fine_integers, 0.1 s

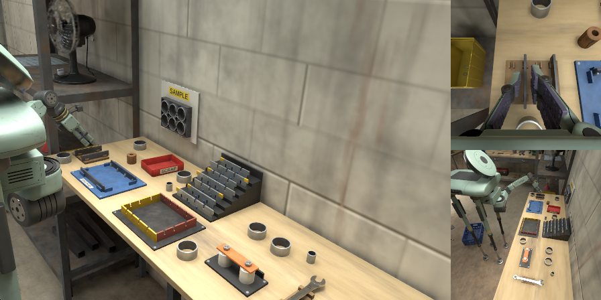R 596 535 74, 60 0 -80, 0 -100 0, 18. Camera -44 -997 697, 65 67 -37, 74 -67 7
59593,53500,7447,29745,-54,9985,1797

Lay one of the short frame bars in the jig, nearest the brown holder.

59689,53525,6747,29782,-11,9976,1800
